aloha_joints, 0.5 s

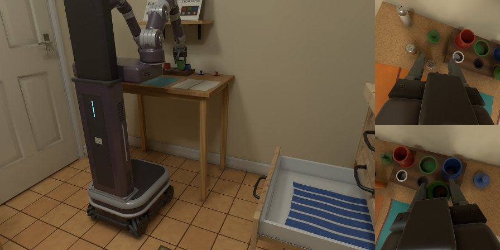R joints -8 41 8 99 -61 -13 47, 603 -63 879, 57 29 -77, 45 -89 0, 56. L joints -7 14 43 94 44 -15 -30, 554 165 886, 64 9 -76, 15 -99 1, 60. Torso joints 644. Base. Camera -1068 -939 1167, 83 41 -38, 44 -90 -2
[-0.128, 0.248, 0.753, 1.638, 0.764, -0.254, -0.527, 0.64, -0.148, 0.720, 0.140, 1.728, -1.068, -0.231, 0.812, 0.59, 0.644, 0.000, 0.000, 0.000]

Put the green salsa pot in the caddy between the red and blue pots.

[-0.149, 0.645, 0.354, 1.600, 1.336, -0.358, -0.869, 0.49, -0.235, 1.007, -0.160, 1.588, -1.768, -0.205, 1.534, 0.53, 0.644, 0.000, 0.000, 0.000]
